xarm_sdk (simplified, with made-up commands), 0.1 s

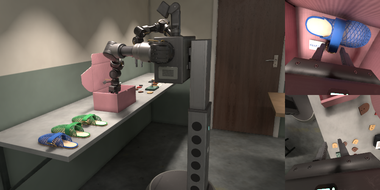R 471 -344 287, 0 -1 -100, 100 0 0, 35. L 556 -44 54, 11 0 -99, 0 -100 0, 50. Base. Camera -358 1444 522, 40 -88 -24, -91 -40 -3
right.set_servo_cartesian([471.5, -344.0, 287.3, -179.9, 0.8, 90.1])
right.set_gripper_position(268)
left.set_servo_cartesian([555.9, -44.4, 53.9, 179.9, -6.1, 0.2])
left.set_gripper_position(389)
base.move(0.0, 0.0, 0.0)

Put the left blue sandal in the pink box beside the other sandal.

right.set_servo_cartesian([471.4, -343.8, 287.5, -179.9, 0.8, 90.1])
left.set_servo_cartesian([554.9, -44.0, 60.3, 179.9, -6.2, 0.2])
